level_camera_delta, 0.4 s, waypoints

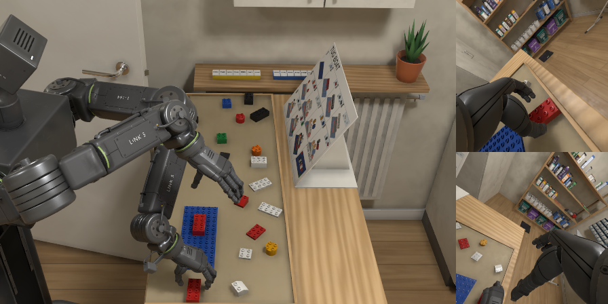R -14 841 897, 0 100 0, 97 0 -25, 81, tips 13 -10 103, 18 89 104, 3 90 105, -11 90 102, -24 88 86. L -67 1122 862, 0 100 0, -100 0 4, 50, tips 12 -8 104, 20 -70 105, 5 -70 105, -9 -34 55, -18 -33 50. Base. Camera 1172, 1 64 77, 100 -1 0

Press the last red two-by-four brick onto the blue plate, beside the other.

R500500500500500500500 L500517500500500500489t501494500i500505500m500505500l500500500 B500500500
